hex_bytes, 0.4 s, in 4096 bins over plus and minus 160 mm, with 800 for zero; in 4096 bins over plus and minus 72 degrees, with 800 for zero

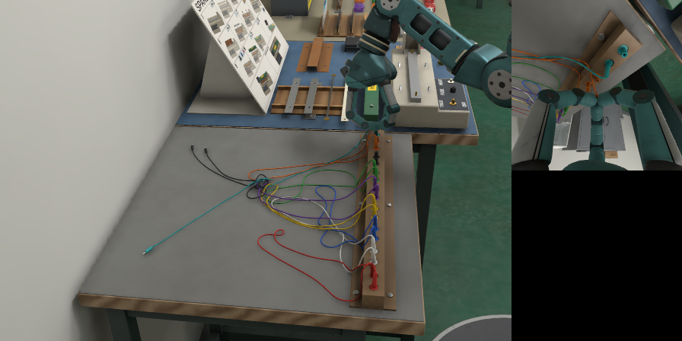R 215 613 1083, 18 91 -36, 98 -20 -3, 2, tips 0 -9 137, 8 5 137, -7 4 137. Base. Camera 677, -3 54 84, 100 6 0

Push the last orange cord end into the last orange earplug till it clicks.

86D7C990E7F97F2809FFF800800800800800800800800800800800800
